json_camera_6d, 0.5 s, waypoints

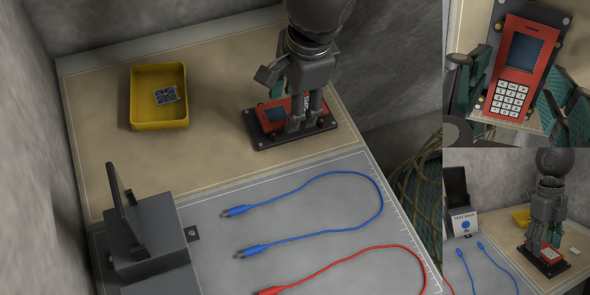R 120 -72 733, 0 49 87, -31 -83 47, 61. Base. Camera 656, -1 -49 -87
{"arm": {"position": [0.120, -0.072, 0.733], "rotation": [-0.950, 0.271, -0.155, -0.312, -0.828, 0.466], "gripper": 0.061}, "base": [0.000, 0.000, 0.000]}

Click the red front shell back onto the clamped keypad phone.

{"arm": {"position": [0.135, -0.108, 0.677], "rotation": [-0.950, 0.271, -0.154, -0.312, -0.828, 0.466], "gripper": 0.105}, "base": [0.000, 0.000, 0.000]}
